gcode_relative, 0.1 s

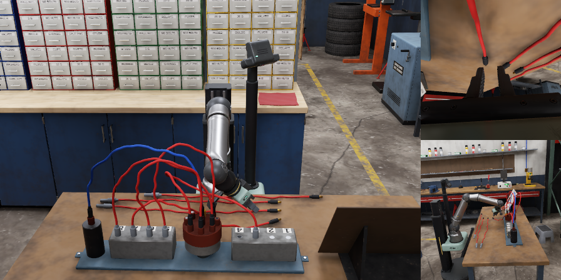R 509 128 81, -30 56 -78, -85 -52 -5, 21. Base. Camera 1819 38 917, -91 -4 -41, -3 100 -2

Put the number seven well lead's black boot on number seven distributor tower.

G91 G1 X0.4 Y7.8 Z-1.7 A0.9 B1.6 C-1.0 S21.4
